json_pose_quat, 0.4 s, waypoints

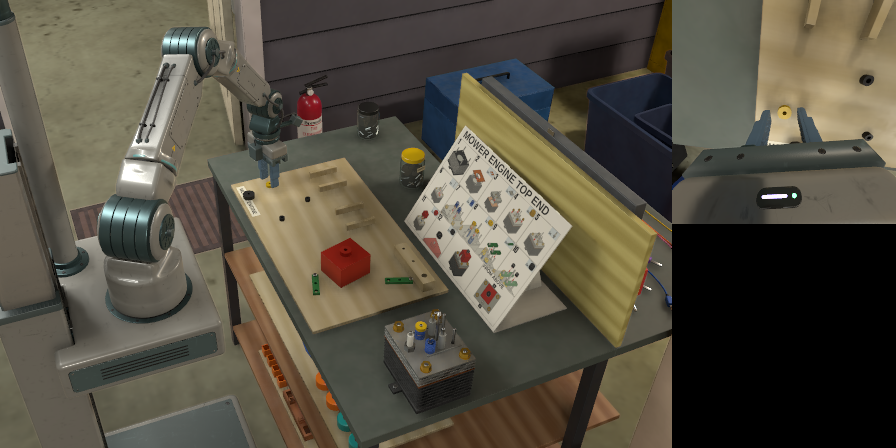R 443 444 746, 0 0 -100, 28 -96 0, 38. Base. Camera -26 -1170 1926, 29 73 -62, 93 -38 0
{"arm": {"position": [0.443, 0.444, 0.746], "rotation": [0.001, 0.990, 0.140, 0.000], "gripper": 0.038}, "base": [0.000, 0.000, 0.000]}

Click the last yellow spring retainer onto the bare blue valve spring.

{"arm": {"position": [0.443, 0.444, 0.736], "rotation": [0.000, 0.990, 0.140, 0.001]}}
